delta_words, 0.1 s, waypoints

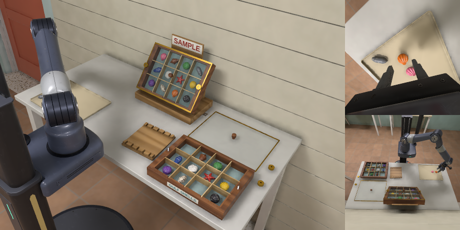R -605 970 1506, -1 100 0, 81 0 59, 53. Base. Camera 1840, 2 61 79, 100 -3 0

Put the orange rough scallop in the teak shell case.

R down 15 tipaway 0 B500500500
